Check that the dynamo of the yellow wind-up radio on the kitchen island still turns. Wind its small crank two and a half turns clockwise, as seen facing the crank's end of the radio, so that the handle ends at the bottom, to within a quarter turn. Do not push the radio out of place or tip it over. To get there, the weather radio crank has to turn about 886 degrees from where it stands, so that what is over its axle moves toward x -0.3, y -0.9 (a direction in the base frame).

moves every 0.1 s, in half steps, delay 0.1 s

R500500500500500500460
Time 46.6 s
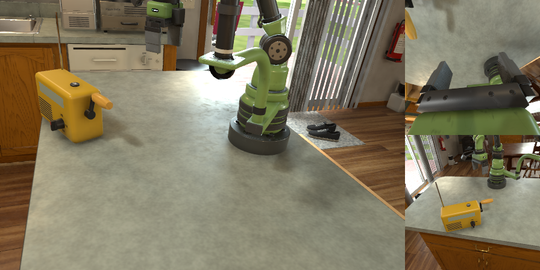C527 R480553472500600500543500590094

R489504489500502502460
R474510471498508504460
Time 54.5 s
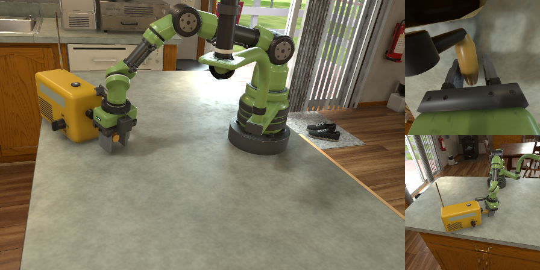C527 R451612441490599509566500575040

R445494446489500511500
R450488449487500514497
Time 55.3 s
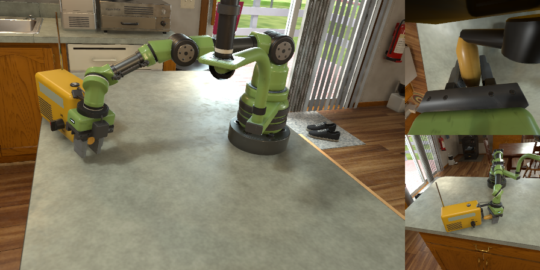C527 R439610429482598502565511575030

R500500500500500500500
R500500500500500500497
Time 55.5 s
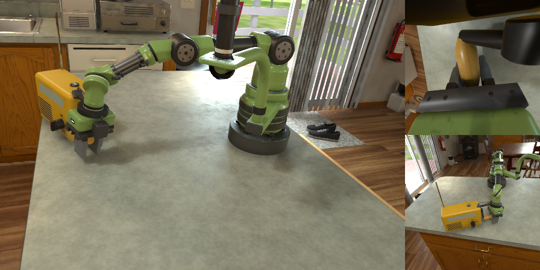C527 R439610429482598501565511575027

hold
hold
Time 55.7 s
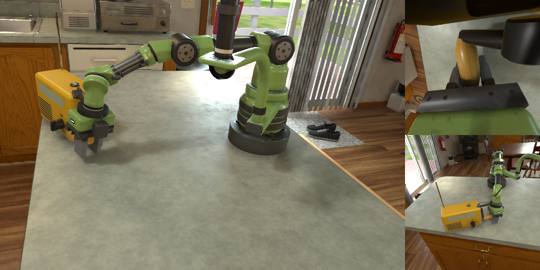C527 R439610429481598501565511575027

R500500500500500500496
R500500500500500500508
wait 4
R498482496
R495462493498498500500
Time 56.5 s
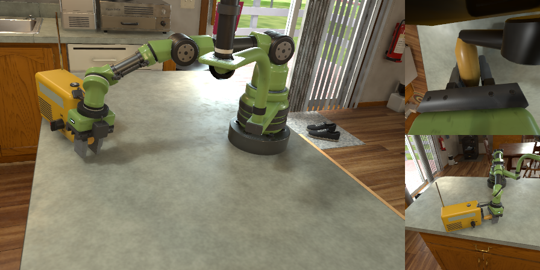C527 R439610429481598501565511575027

R495440493
R500428496500500500508
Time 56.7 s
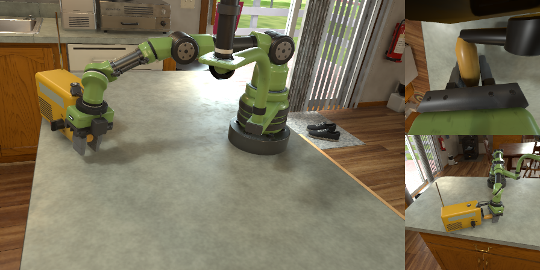C527 R439607428481598500565512575028

R507424505
R514424513
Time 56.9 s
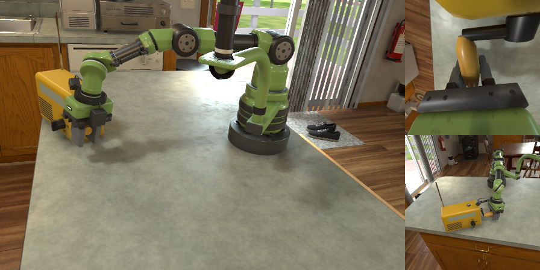C527 R439600428481598500565512575028

R523428522
R528436529
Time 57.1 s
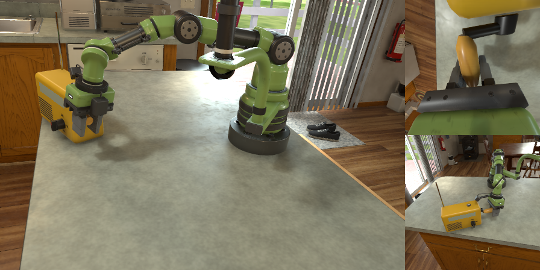C527 R440594429481598500565512575028

R532444533
R534454534500500500510
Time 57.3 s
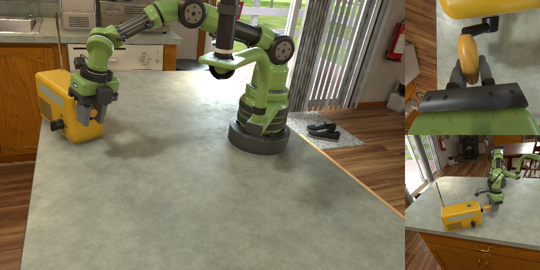C527 R442589432481598500565512575028

R534468534502498500504
R534484534
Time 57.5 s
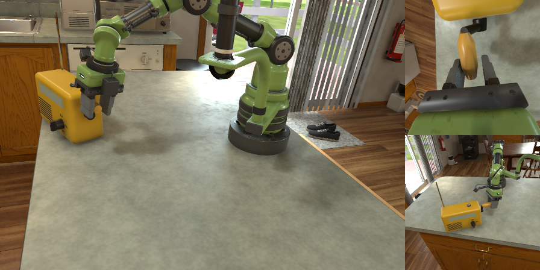C527 R445585435481598500565513575038

R534502534504500498500
R532516533505500495512
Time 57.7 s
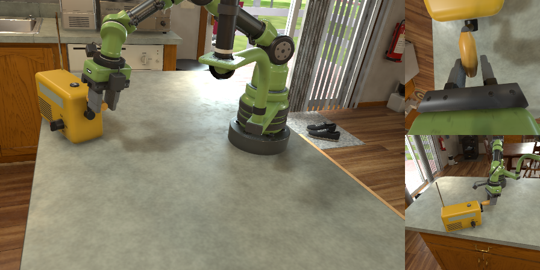C527 R448583437481598501565512575032

R530534529507500493500
R527548527509500491500
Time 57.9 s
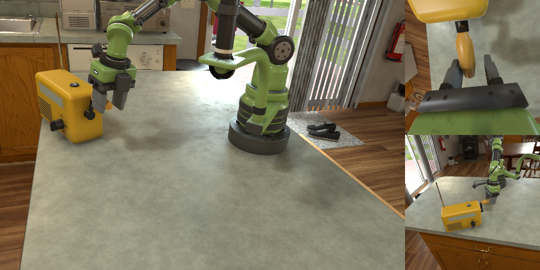C527 R451585440482598502565510576044

R532564533511500489500
R534576534511500489500
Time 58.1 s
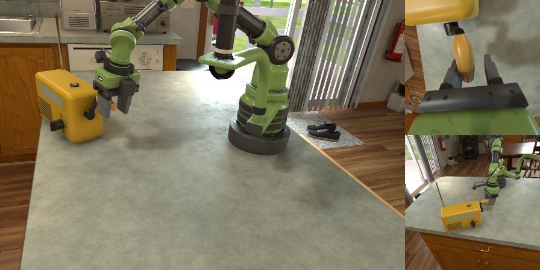C527 R453589443485599505565506576044

R523586524
R507590507504502496500
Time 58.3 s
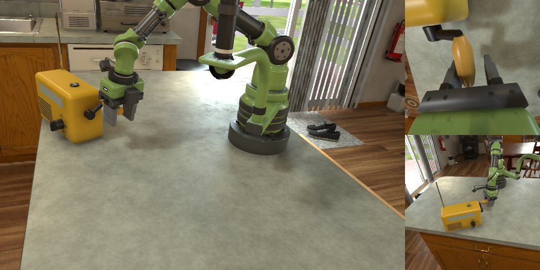C527 R456596446488599508565502576044

R493578493
R484560484
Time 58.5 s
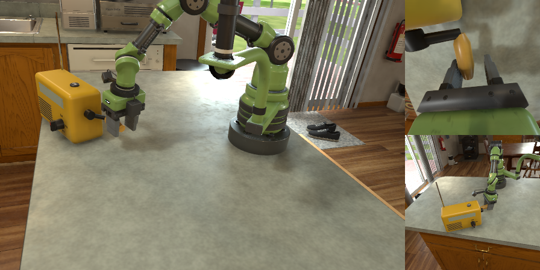C527 R456604446489599509565500576045

R479542478
R472528471
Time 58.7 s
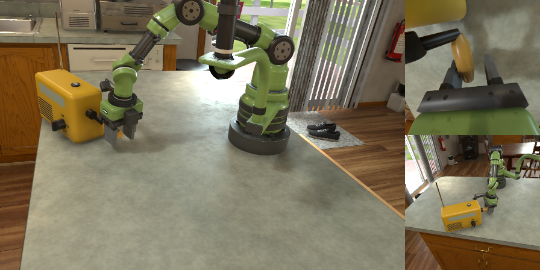C527 R455609445490599509566500575044

R466516466
R463508462
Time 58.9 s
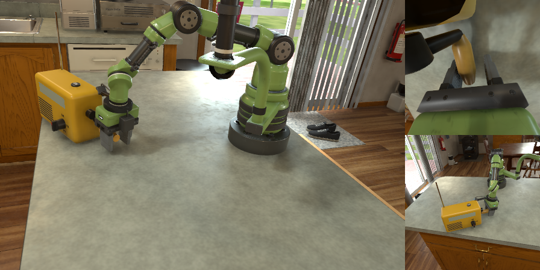C527 R453612442490599509566500575044

R463502462496498504500
R466500464495498507500
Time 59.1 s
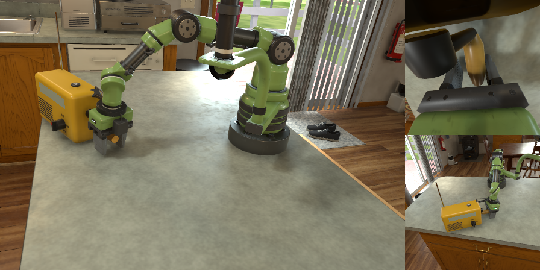C527 R449612439490599509566500575045

R477498475
R488498487
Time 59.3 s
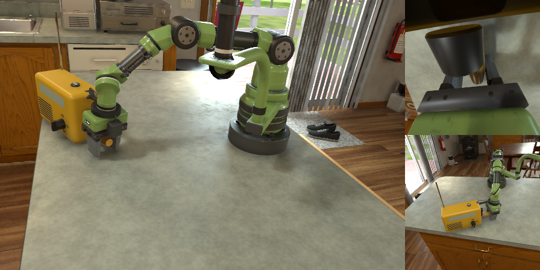C527 R447612436488599507565502576045

hold
hold
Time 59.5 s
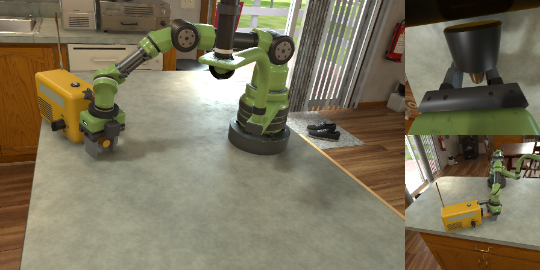C527 R446612435487599507565503576044

hold
R500478498496500502500
R504454498495498505540
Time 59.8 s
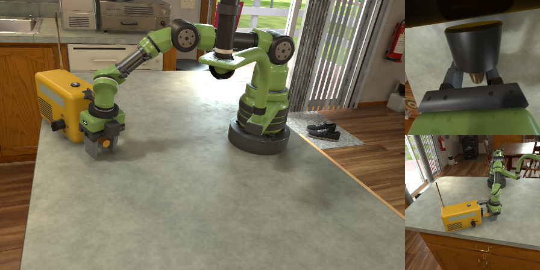C527 R446612435487599507565503576044

R508420497491498509540
R514398498489498509540
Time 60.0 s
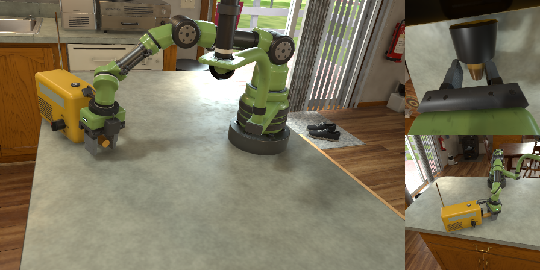C527 R446609435486599505565505576045

R522386499493500507527
R530386500
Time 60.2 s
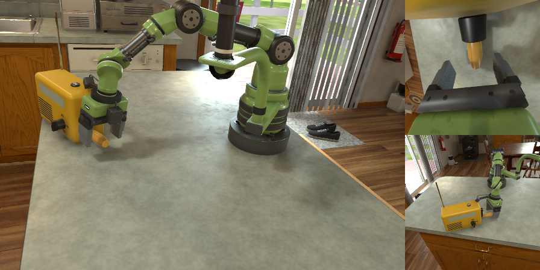C527 R447601434483598502564510576086

R534398498
R532416496500500500500
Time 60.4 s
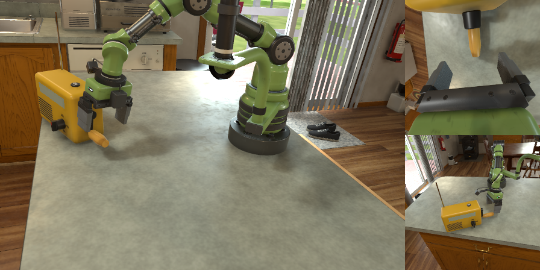C527 R449590434481598500564512576094

R522448495
hold
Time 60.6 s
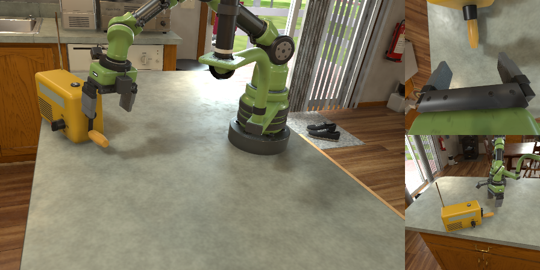C527 R452582434481598500564512576094

R504494500
hold
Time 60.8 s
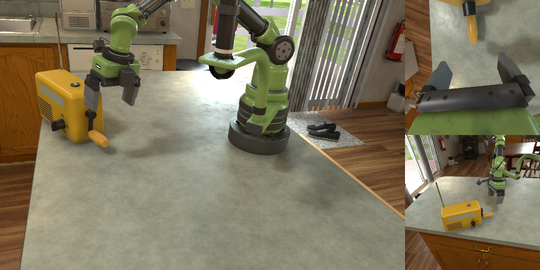C527 R453579434481598500564512576094

hold
hold
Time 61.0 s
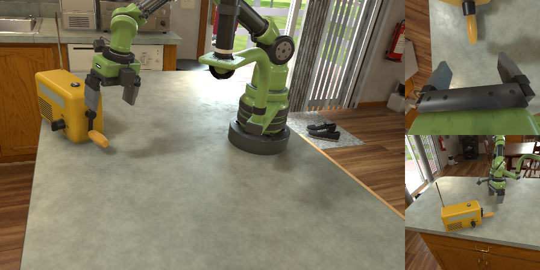C527 R453579434481598500564512576094

hold
hold
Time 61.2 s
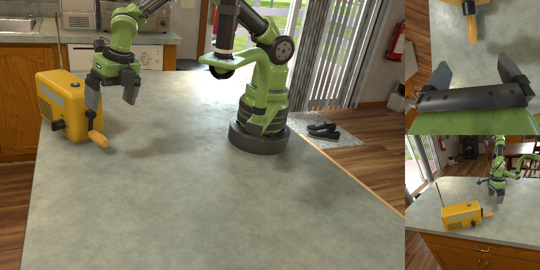C527 R453579434481598500564512576094

hold
hold
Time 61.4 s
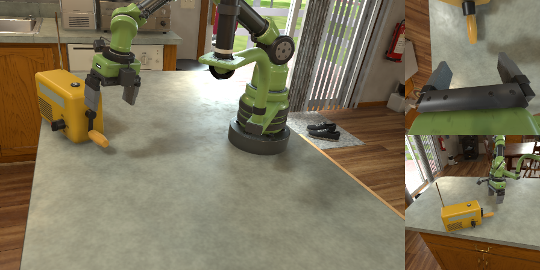C527 R453579434481598500564512576094

hold
hold
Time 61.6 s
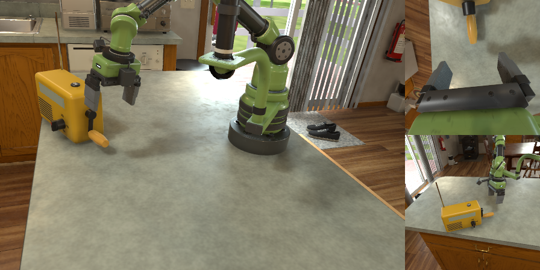C527 R453579434481598500564512576094

done
